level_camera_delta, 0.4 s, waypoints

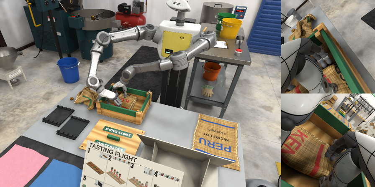R -164 869 1006, 16 99 -6, 94 -17 -31, 50, tips 13 18 134, 25 84 135, 6 84 135, -12 84 131. L -129 869 1131, 17 98 -6, 93 -17 -31, 50, tips 13 -18 134, 25 -84 135, 7 -83 135, -12 -85 131. Base. Camera 918, 1 60 80, 100 -2 0

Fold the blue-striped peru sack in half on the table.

R501413500503500507501t500500499i500500500m501501500r500500501 L511401496503497509501t500501500i500500500m500500499r500500500 B500500500
